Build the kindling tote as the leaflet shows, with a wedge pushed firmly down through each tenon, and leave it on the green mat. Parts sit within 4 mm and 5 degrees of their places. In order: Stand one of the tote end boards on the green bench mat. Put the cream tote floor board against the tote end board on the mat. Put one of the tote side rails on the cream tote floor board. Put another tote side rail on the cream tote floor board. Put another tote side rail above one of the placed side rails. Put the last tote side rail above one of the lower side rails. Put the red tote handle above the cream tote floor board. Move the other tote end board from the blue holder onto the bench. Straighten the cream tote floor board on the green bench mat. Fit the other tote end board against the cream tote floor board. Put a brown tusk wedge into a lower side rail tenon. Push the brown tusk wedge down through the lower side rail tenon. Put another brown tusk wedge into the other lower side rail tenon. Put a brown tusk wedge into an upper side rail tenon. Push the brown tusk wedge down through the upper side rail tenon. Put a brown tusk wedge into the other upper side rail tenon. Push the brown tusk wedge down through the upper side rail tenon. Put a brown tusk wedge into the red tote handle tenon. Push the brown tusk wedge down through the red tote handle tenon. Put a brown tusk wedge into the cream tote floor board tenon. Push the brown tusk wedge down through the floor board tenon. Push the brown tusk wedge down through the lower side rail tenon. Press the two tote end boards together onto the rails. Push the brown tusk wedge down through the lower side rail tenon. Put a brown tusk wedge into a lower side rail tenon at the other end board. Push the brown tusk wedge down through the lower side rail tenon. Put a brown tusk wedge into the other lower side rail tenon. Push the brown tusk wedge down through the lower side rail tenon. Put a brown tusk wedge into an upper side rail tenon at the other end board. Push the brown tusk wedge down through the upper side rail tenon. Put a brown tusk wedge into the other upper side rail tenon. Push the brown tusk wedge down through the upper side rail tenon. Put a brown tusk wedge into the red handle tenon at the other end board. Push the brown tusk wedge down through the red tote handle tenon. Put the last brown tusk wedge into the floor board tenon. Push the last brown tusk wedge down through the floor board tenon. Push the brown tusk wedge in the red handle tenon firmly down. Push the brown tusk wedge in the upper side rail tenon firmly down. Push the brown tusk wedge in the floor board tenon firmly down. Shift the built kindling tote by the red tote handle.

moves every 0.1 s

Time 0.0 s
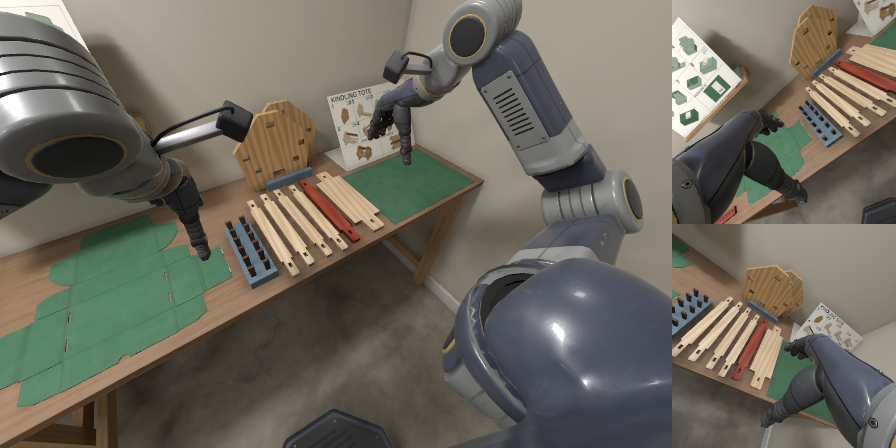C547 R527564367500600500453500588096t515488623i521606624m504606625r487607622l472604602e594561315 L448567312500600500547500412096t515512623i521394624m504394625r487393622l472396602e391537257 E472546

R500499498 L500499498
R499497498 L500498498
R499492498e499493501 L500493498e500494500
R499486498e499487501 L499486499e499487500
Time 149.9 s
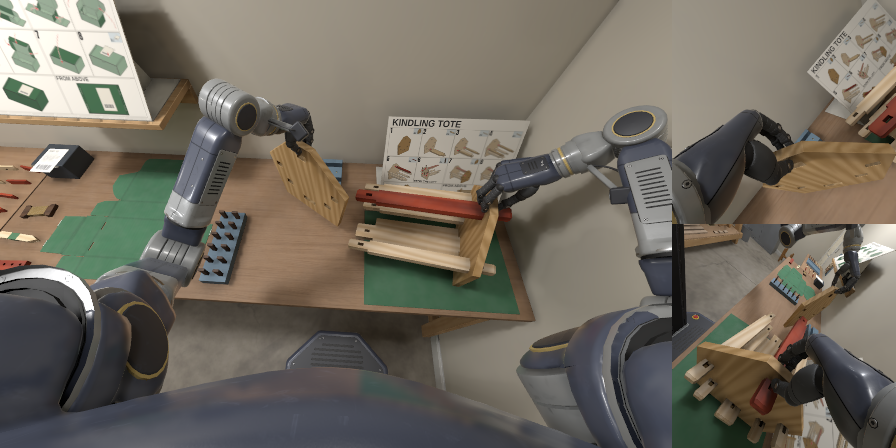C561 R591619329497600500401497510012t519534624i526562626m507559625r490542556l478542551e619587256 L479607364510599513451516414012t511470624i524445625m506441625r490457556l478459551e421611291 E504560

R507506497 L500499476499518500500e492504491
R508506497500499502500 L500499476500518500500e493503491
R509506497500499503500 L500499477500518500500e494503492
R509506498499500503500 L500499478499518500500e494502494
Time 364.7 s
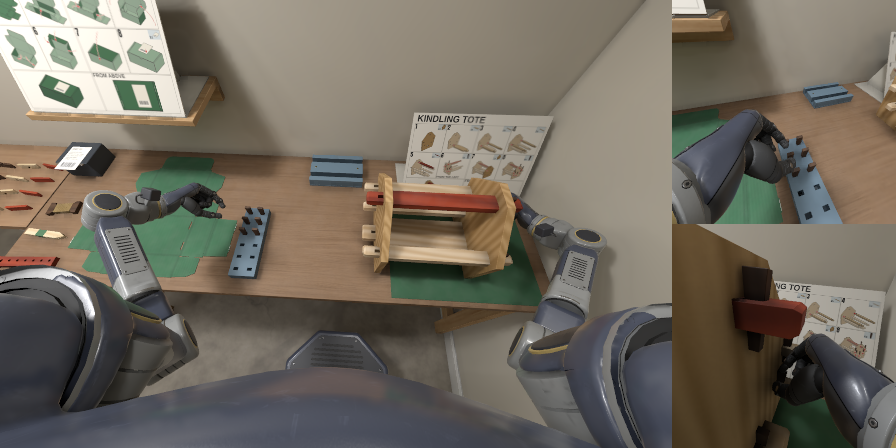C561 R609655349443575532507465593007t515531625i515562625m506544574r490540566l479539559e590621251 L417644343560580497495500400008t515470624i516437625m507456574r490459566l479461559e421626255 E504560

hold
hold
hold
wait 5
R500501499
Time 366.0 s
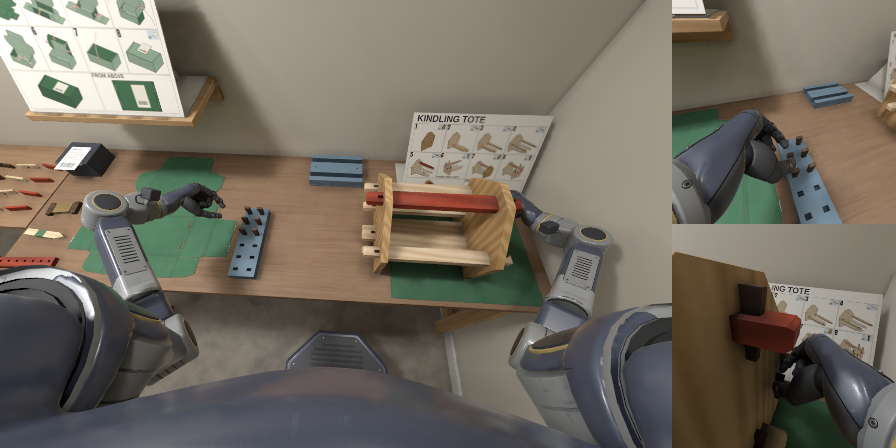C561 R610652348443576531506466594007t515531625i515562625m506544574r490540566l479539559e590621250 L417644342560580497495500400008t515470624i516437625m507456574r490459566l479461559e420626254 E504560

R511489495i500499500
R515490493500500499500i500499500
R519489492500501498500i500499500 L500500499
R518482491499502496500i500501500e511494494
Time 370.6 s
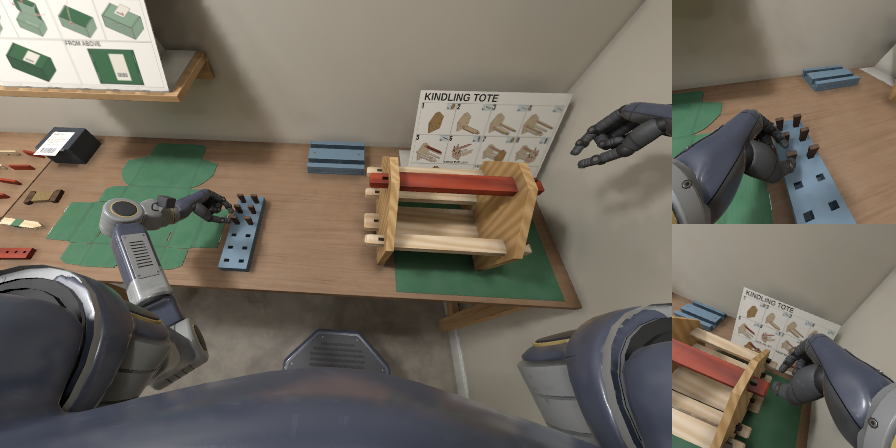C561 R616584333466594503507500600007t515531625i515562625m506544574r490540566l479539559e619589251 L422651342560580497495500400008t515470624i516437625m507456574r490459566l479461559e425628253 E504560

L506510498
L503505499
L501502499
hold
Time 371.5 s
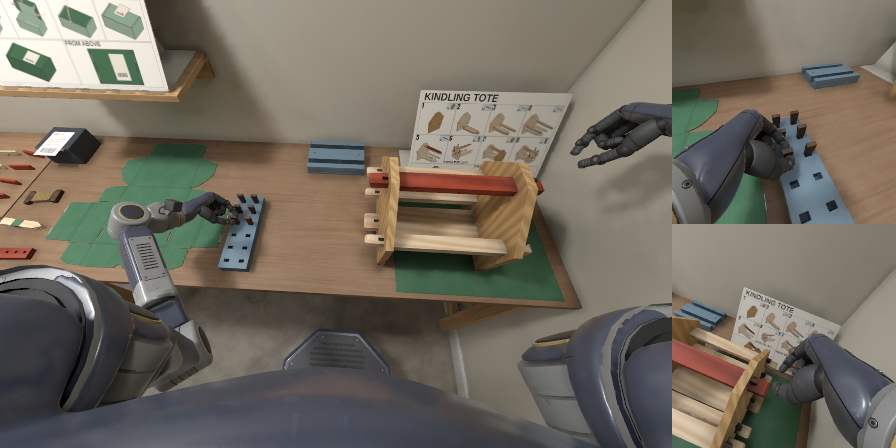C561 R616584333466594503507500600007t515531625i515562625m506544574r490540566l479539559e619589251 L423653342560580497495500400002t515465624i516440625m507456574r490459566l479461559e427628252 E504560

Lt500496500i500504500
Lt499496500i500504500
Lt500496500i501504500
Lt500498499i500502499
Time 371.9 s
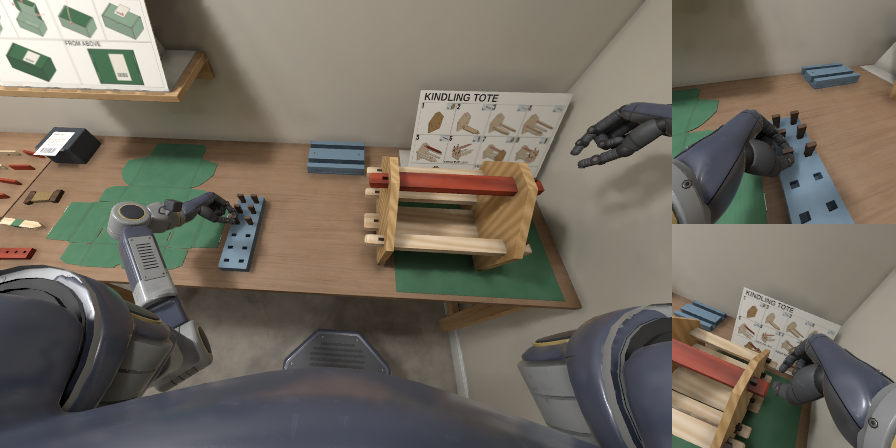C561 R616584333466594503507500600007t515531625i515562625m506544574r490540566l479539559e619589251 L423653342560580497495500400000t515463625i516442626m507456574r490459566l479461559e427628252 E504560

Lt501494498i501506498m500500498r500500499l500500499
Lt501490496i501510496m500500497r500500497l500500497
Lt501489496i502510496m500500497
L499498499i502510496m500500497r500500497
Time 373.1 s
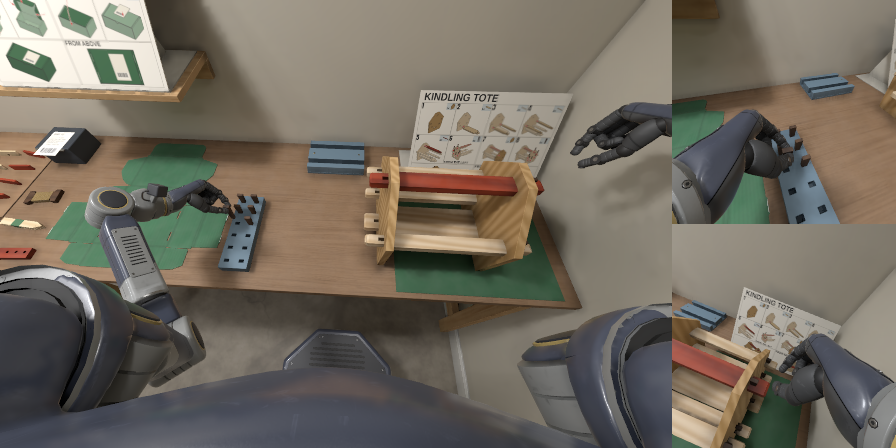C561 R616584333466594503507500600007t515531625i515562625m506544574r490540566l479539559e619589251 L423640342560580497495500400000t515461624i516443625m507456565r490459557l479459552e423627254 E504560

hold
hold
L500492499500500502500
L502484499501500504500
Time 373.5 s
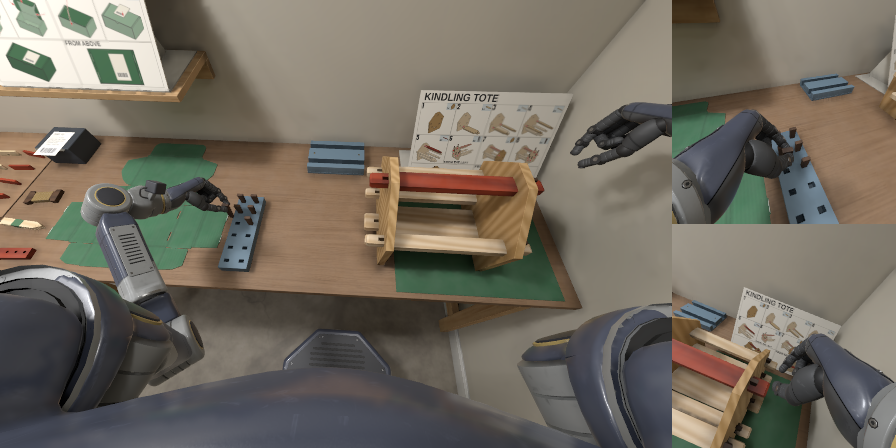C561 R616584333466594502507500600007t515531625i515562625m506544574r490540566l479539559e619589251 L423638342559581497495500400000t515461624i516443625m507456563r490458556l478459551e423627254 E504560

L511476499502500505500
L521472499503499505500
L533478501504499503500
L544488503504500500500e514505495
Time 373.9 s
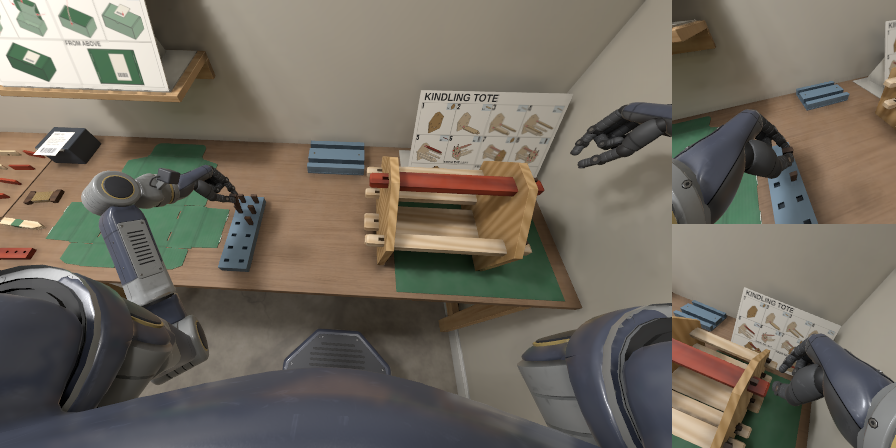C561 R616584333466594503507500600007t515531625i515562625m506544574r490540566l479539559e619589251 L432628342553585501496504400000t515461624i516443625m507456563r490458556l478459551e425628255 E504560

L548495504504500497500e518506493
L548498504505500496500e522506492
L549501504505500496500e523506491
L549502505505500496500e521505491
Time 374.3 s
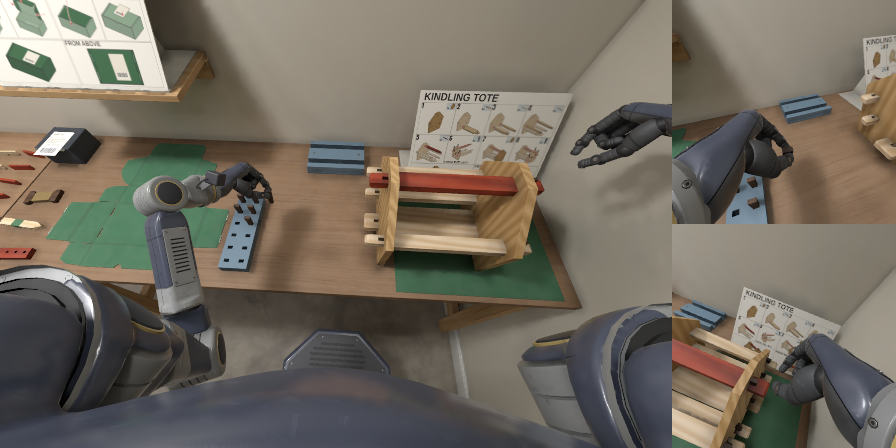C561 R616584333466594502507500600007t515531625i515562625m506544574r490540566l479539559e619589251 L457627345558581507496512401000t515461624i516443625m507456563r490458556l478459551e434630251 E504560

L548501505505500496500e518503491
L548501505505499496500e515502491
L548502505506499497500
L548502505506500497500
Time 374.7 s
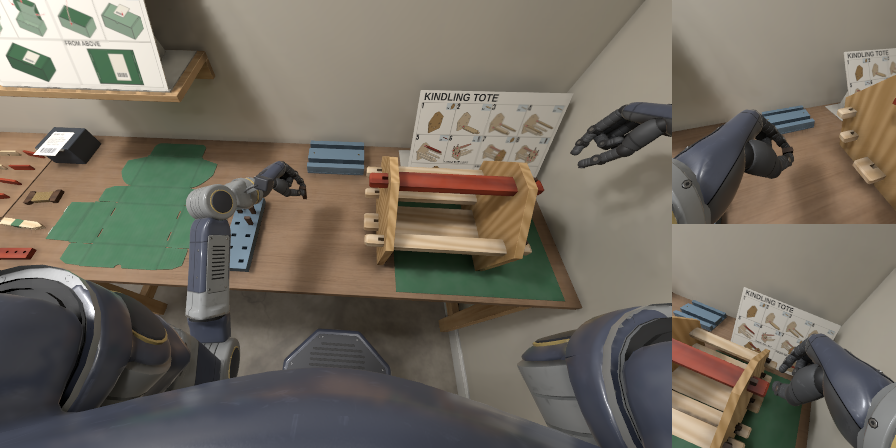C561 R616584333466594503507500600007t515531625i515562625m506544574r490540566l479539559e619589251 L479628348562577514497520402000t515461624i516443625m507456563r490458556l478459551e441631247 E504560

L548501505505500496500
L547501506505499496500
L547502506505499497500t502490497m500499499r500499500
L547501506505499497500
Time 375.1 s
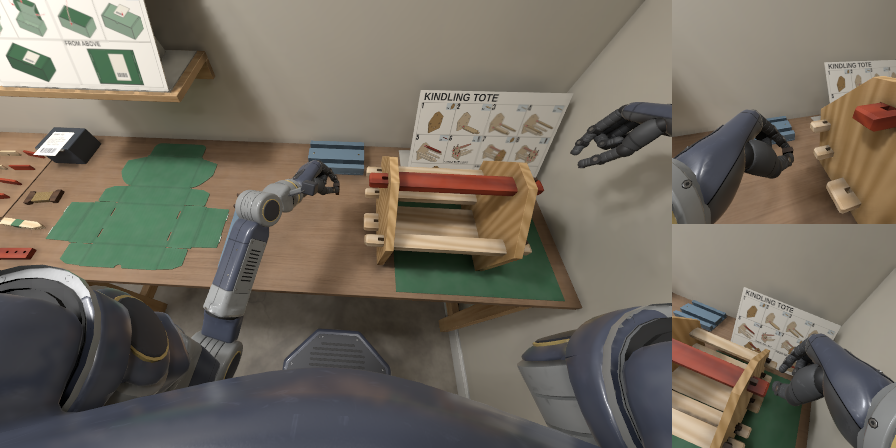C561 R616584333466594503507500600007t515531625i515562625m506544574r490540566l479539559e619589251 L501628351565573519499527404000t515462624i516443625m507455563r490458556l478459551e440631249 E504560

L544501506505499497500
L539501506504499498500
L532500505
L527500504501500499500
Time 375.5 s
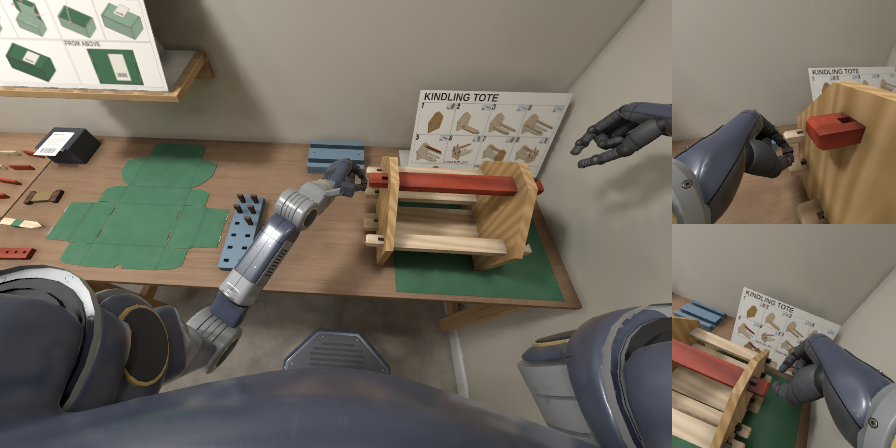C561 R616584333466594503507500600007t515531625i515562625m506544574r490540566l479539559e619589251 L519628354567571523500531405000t516461624i516443625m507455562r490457556l478459551e438630258 E504560

L523500503500500499500
L521500503499500499500
L515499502
L509499501499499500500e500496513
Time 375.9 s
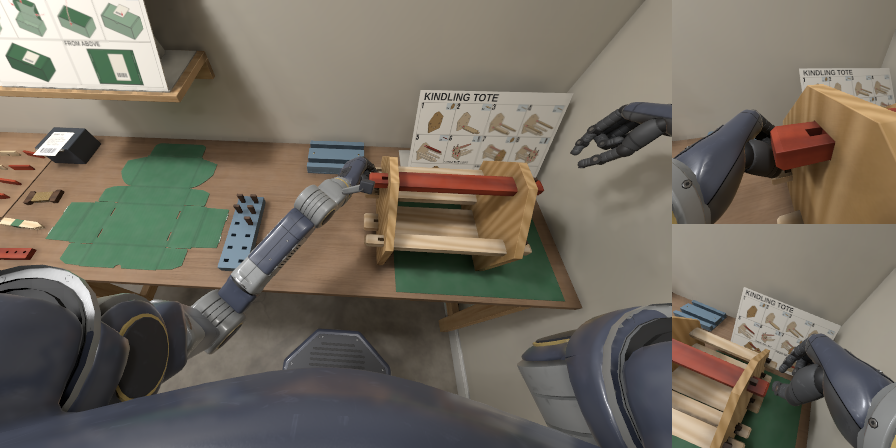C561 R616584333466594503507500600007t515531625i515562625m506544574r490540566l479539559e619589251 L527629355568570522500530405000t515461624i516443625m507455562r490457556l478459551e439628266 E504560

hold
L500499499
hold
hold
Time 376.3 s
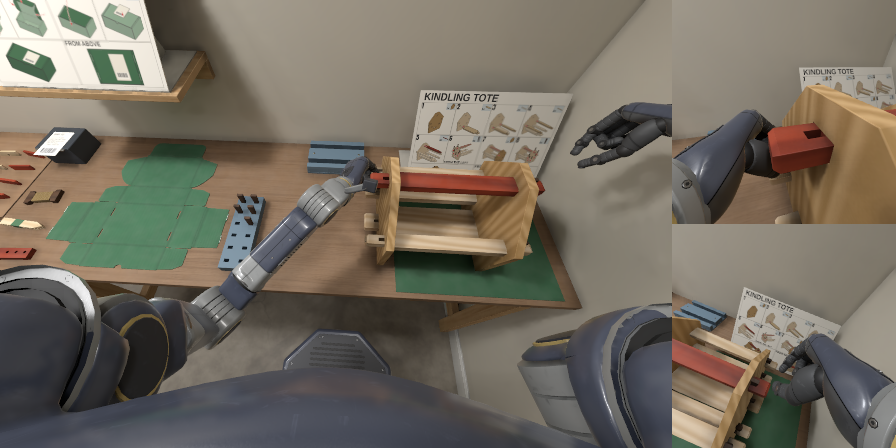C561 R616584333466594503507500600007t515531625i515562625m506544574r490540566l479539559e619589251 L528629355567571522501529404000t515461624i516443625m507455562r490457556l478459551e439628268 E504560

hold
hold
hold
hold
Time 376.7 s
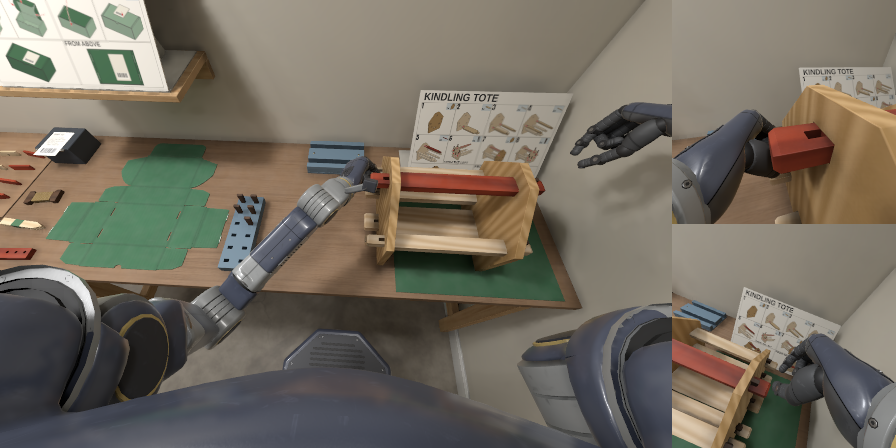C561 R616584333466594503507500600007t515531625i515562625m506544574r490540566l479539559e619589251 L528629355567571522501529404000t515461624i516443625m507455562r490457556l478459551e439628268 E504560

hold
hold
hold
hold
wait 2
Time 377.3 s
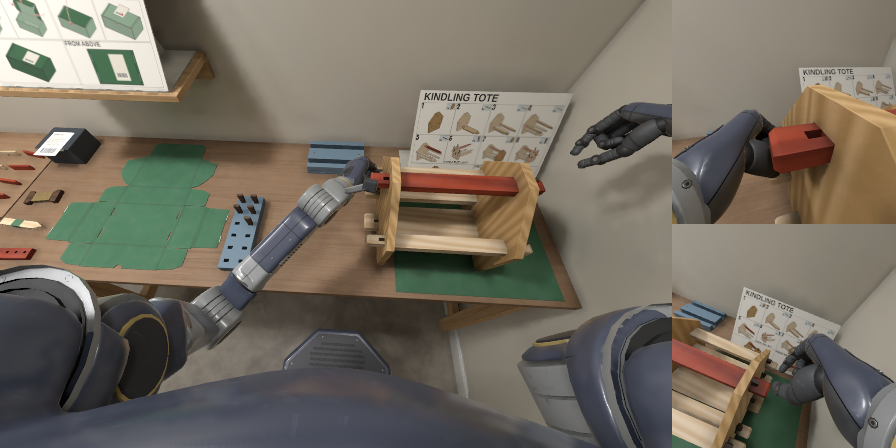C561 R616584333466594503507500600007t515531625i515562625m506544574r490540566l479539559e619589251 L528629355567571522501529404000t515461624i516443625m507455562r490457556l478459551e439628268 E504560

hold
hold
hold
hold
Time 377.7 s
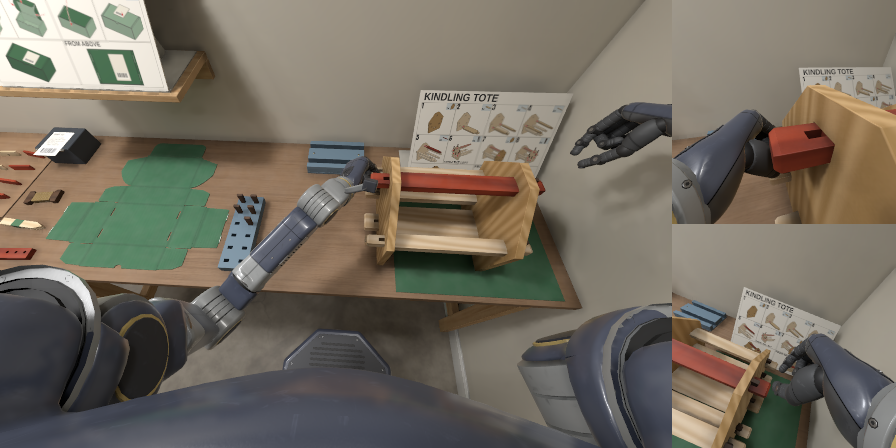C561 R616584333466594503507500600007t515531625i515562625m506544574r490540566l479539559e619589251 L528629355567571522501529404000t515461624i516443625m507455562r490457556l478459551e439628268 E504560

hold
Lt503490497
hold
hold
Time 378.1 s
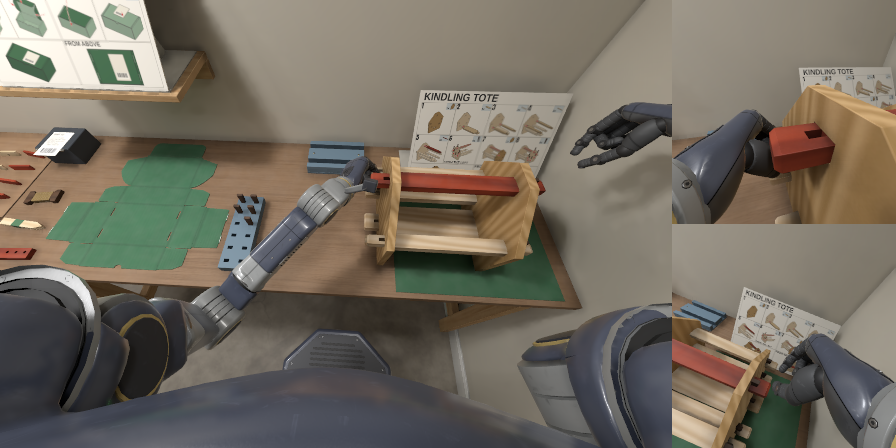C561 R616584333466594503507500600007t515531625i515562625m506544574r490540566l479539559e619589251 L528629355567571522501529404000t515461624i516443625m507455562r490457556l478459551e439628268 E504560

hold
hold
hold
hold
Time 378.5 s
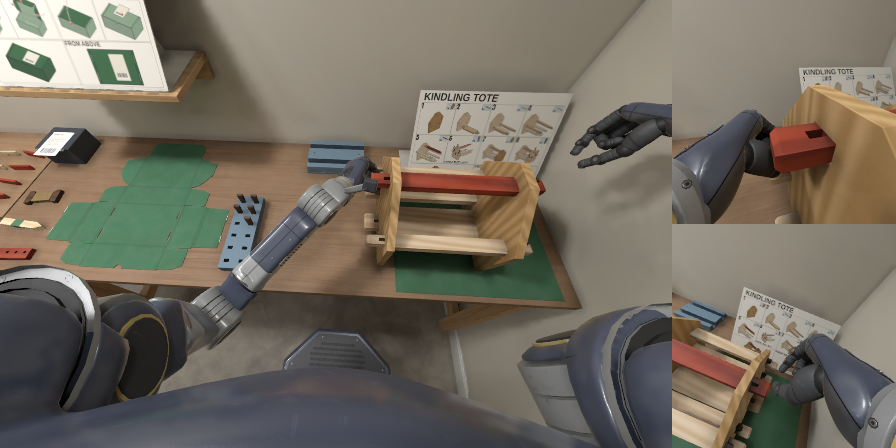C561 R616584333466594503507500600007t515531625i515562625m506544574r490540566l479539559e619589251 L528629355567571522501529404000t516461624i516443625m507455562r490457556l478459551e439628268 E504560

hold
hold
hold
hold
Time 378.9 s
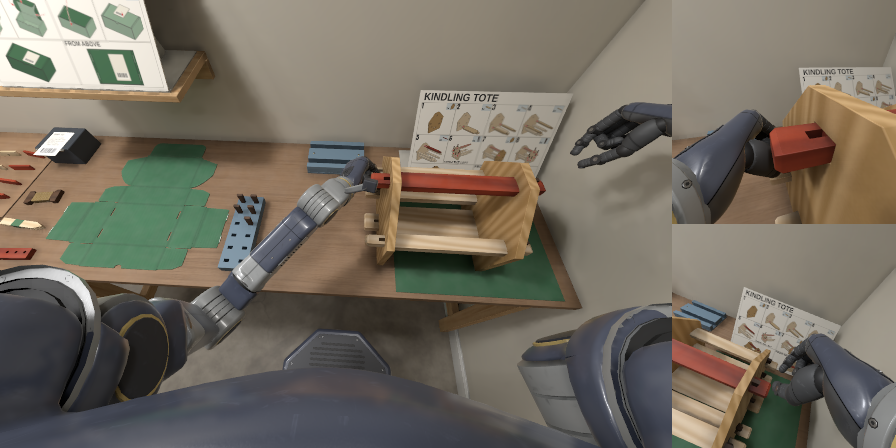C561 R616584333466594503507500600007t515531625i515562625m506544574r490540566l479539559e619589251 L528629355567571522501529404000t516461624i516443625m507455562r490457556l478459551e439628268 E504560

hold
hold
hold
hold
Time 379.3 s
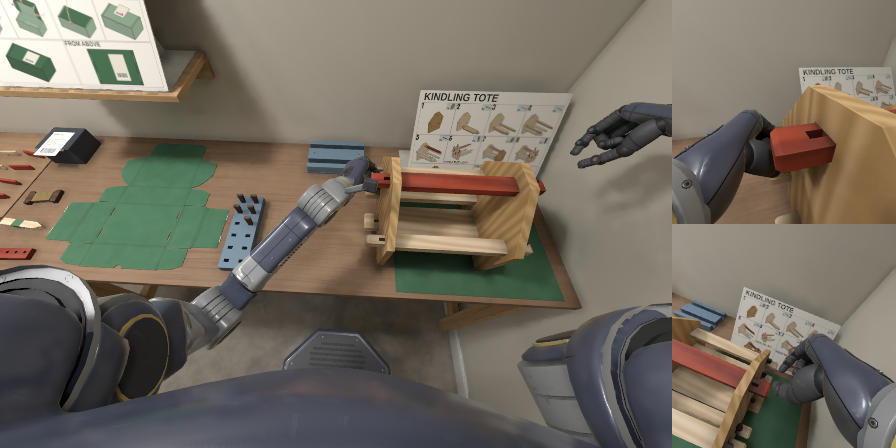C561 R616584333466594503507500600007t515531625i515562625m506544574r490540566l479539559e619589251 L528629355567571522501529404000t516461624i516443625m507455562r490457556l478459551e439628268 E504560

hold
hold
hold
hold
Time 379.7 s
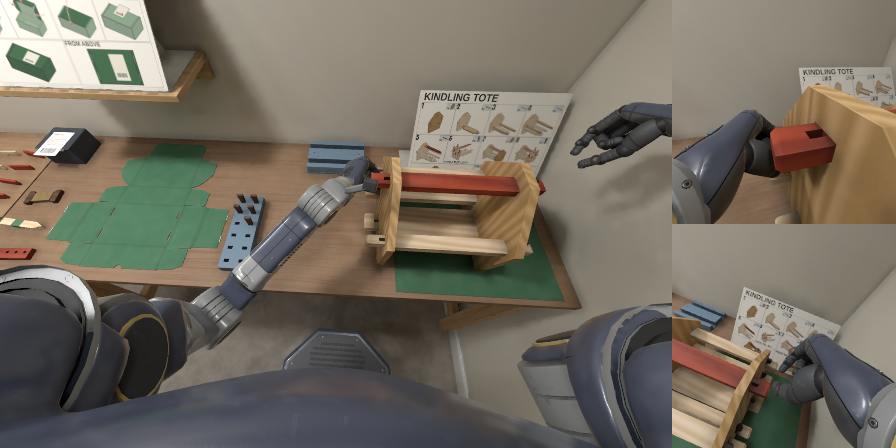C561 R616584333466594503507500600007t515531625i515562625m506544574r490540566l479539559e619589251 L528629355567571522501529404000t516461624i516443625m507455562r490457556l478459551e439628268 E504560

hold
hold
hold
hold
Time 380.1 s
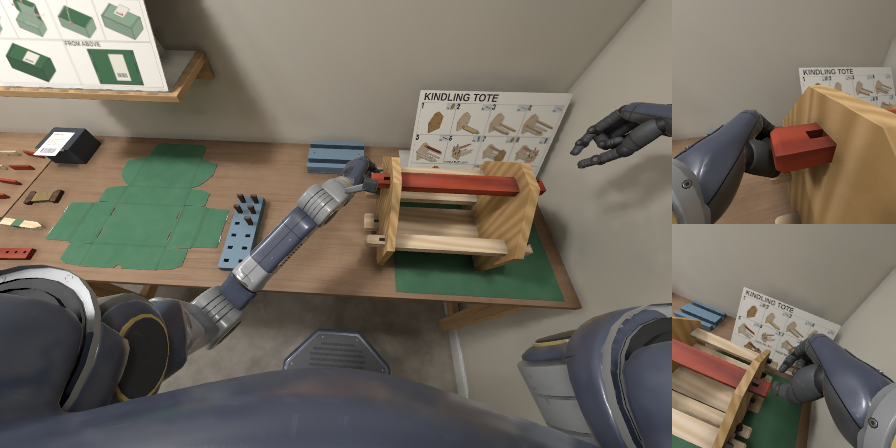C561 R616584333466594503507500600007t515531625i515562625m506544574r490540566l479539559e619589251 L528629355567571522501529404000t516461624i516443625m507455562r490457556l478459551e439628268 E504560

hold
hold
hold
hold
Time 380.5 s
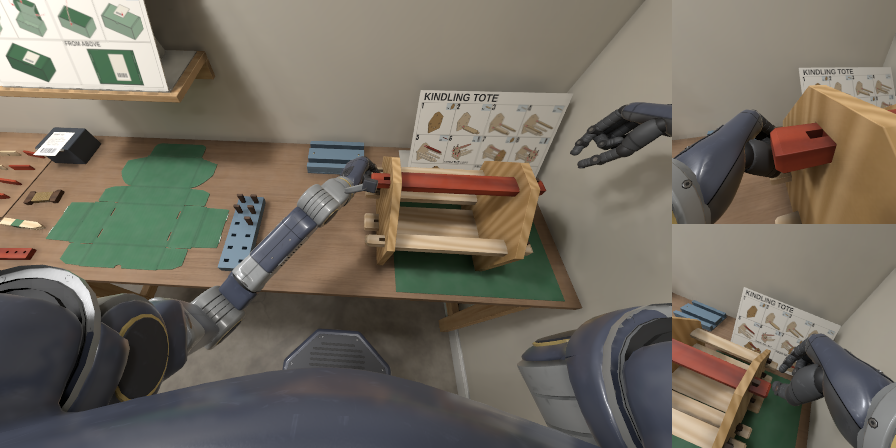C561 R616584333466594503507500600007t515531625i515562625m506544574r490540566l479539559e619589251 L528629355567571522501529404000t516462624i516443625m507455562r490457556l478459551e439628268 E504560

hold
hold
hold
L501505498
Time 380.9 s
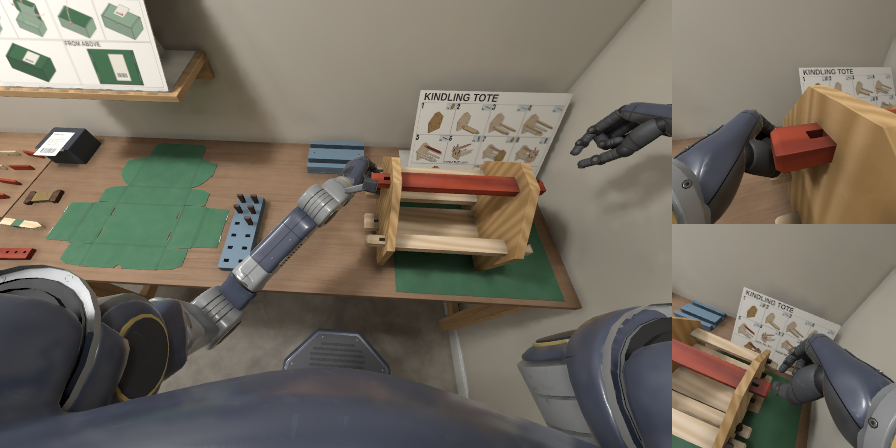C561 R616584333466594503507500600007t515531625i515562625m506544574r490540566l479539559e619589251 L528629355567571522501529404000t516461624i516443625m507455562r490457556l478459551e439628268 E504560

L502510498
L501509498501501501500
L501506498t503491497i502511496
L500504497500500500500
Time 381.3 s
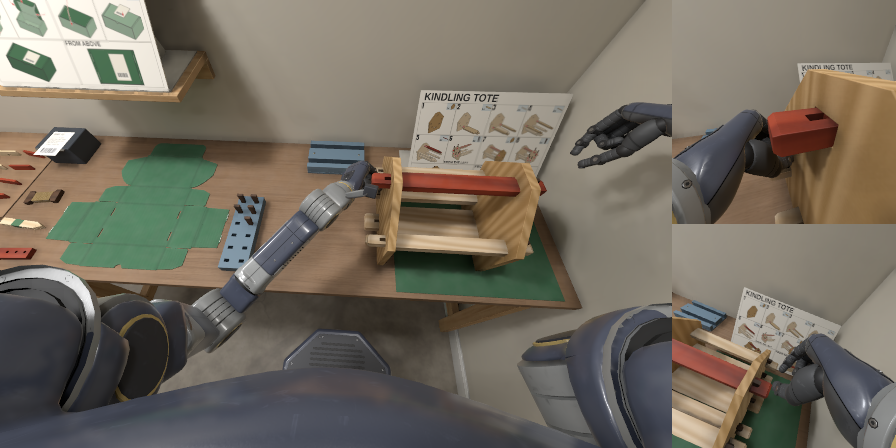C561 R616584333466594503507500600007t515531625i515562625m506544574r490540566l479539559e619589251 L529632355567571522500530405000t515461624i516443625m507455562r490457556l478459551e439628267 E504560

L500502495
L500501494
L500500495
L500501496
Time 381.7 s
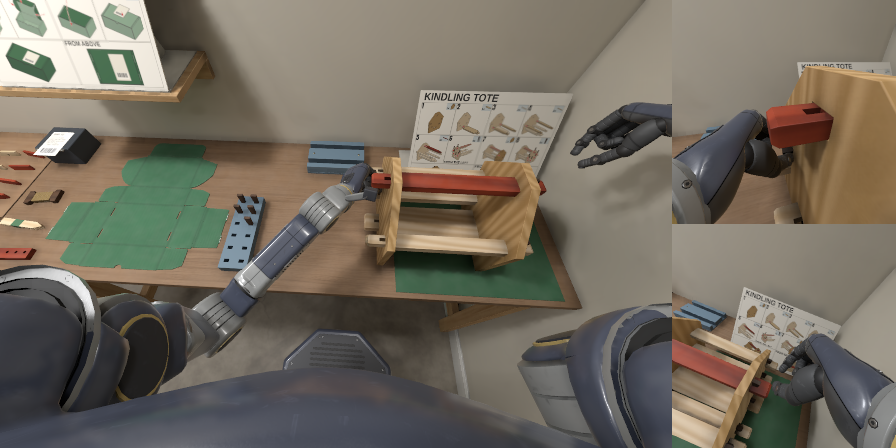C561 R616584333466594502507500600007t515531625i515562625m506544574r490540566l479539559e619589251 L528633354567571522500530405000t515461624i516443625m507455562r490457556l478459551e439629265 E504560

L500501498499500500500
L501501502496500501500
L501500506494500502500
R499499499 L501501507
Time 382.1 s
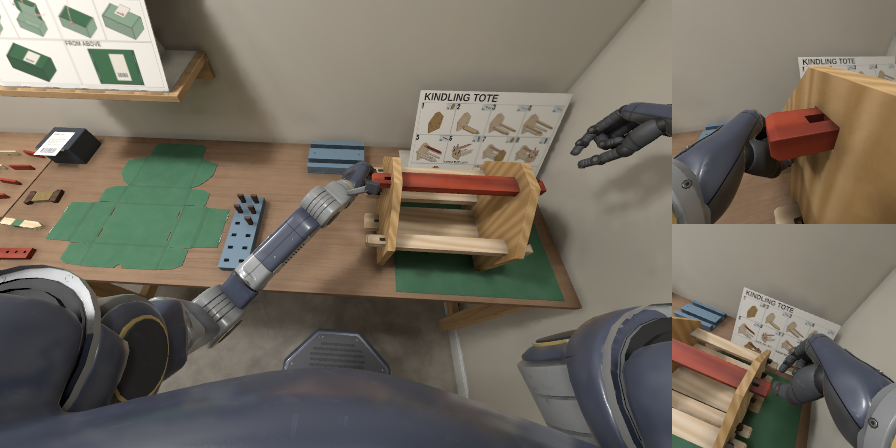C561 R616584333466594503507500600007t515531625i515562625m506544574r490540566l479539559e619589251 L529633355565573518500525403000t515462624i516444625m507455562r490457556l478459551e439628269 E504560

L501502506502499500500
L500502503504499500500
L500502501504500500500
L501501500503500500500
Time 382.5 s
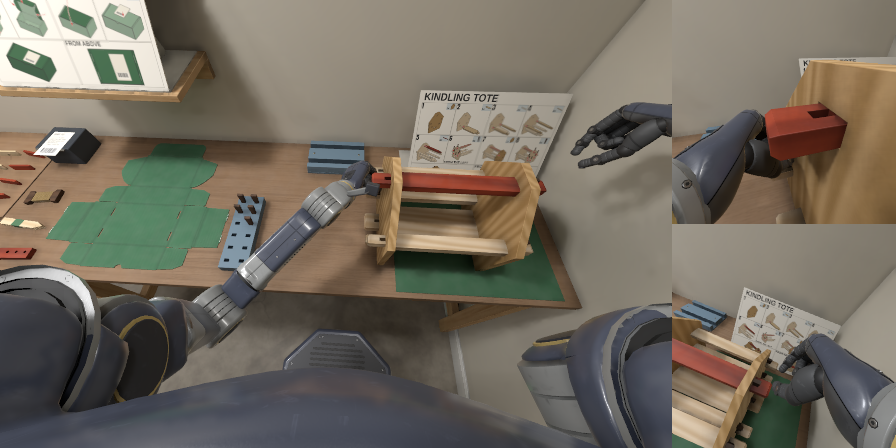C561 R616584333466594503507500600007t515531625i515562625m506544574r490540566l479539559e619589251 L529634357565573522500529404000t516462624i516444625m507455562r490457556l478459551e440628269 E504560

L501500500
hold
hold
hold
hold
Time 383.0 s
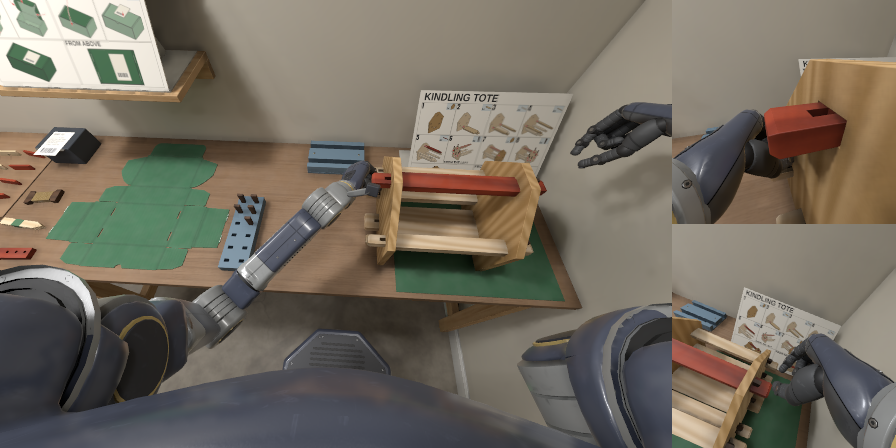C561 R616584333466594503507500600007t515531625i515562625m506544574r490540566l479539559e619589251 L529634357565573522500530404000t515462624i516444625m507455562r490457556l478459551e440628269 E504560

hold
hold
hold
hold
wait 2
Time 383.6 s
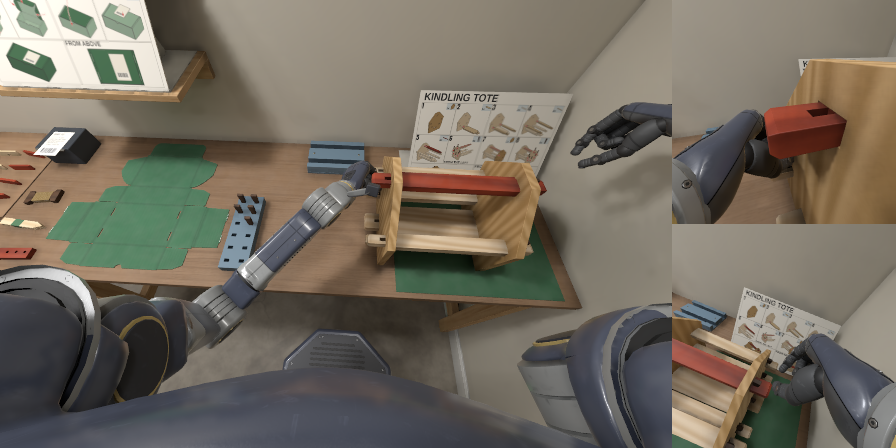C561 R616584333466594503507500600007t515531625i515562625m506544574r490540566l479539559e619589251 L529634357565573522500530404000t515462624i516444625m507455562r490457556l478459551e440628269 E504560

hold
hold
hold
hold
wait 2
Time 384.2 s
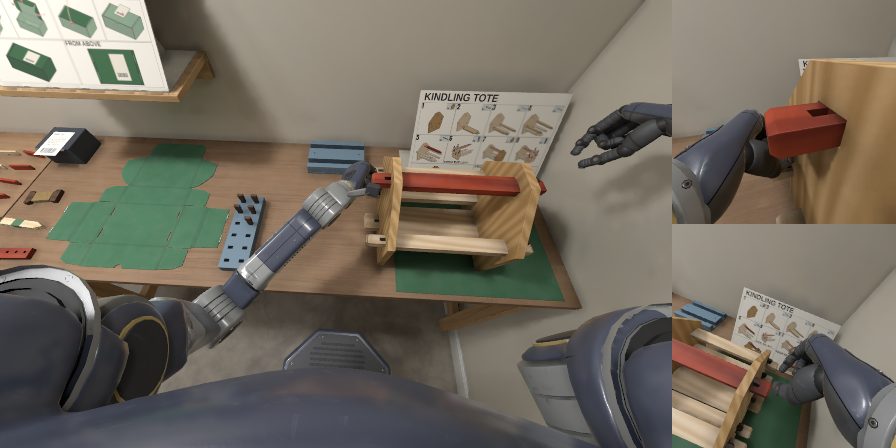C561 R616584333466594503507500600007t515531625i515562625m506544574r490540566l479539559e619589251 L529634357565573522500530404000t515462624i516444625m507455562r490457556l478459551e440628269 E504560

hold
hold
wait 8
Lt504490497
hold
